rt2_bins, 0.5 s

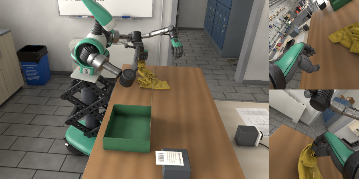R 381 162 911, 3 20 -98, 19 96 20, 0, tips 19 52 119, 20 64 126, 4 53 123, -13 53 121, -27 54 109. L 650 144 964, 3 -8 -100, -35 93 -9, 46, tips 15 -16 125, 21 -77 125, 4 -77 125, -13 -78 122, -28 -79 110. Base. Camera 484 -1538 1597, -8 87 -49, 100 9 1

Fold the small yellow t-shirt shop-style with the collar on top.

0 111 157 88 123 129 143 255 128 128 128 128 128 128 128 128 128 128 128 128 128 128 128 130 128 123 133 129 128 134 128 128 128 128 128 128 128 128 128 128 128 128 128 128 128 128 128 128
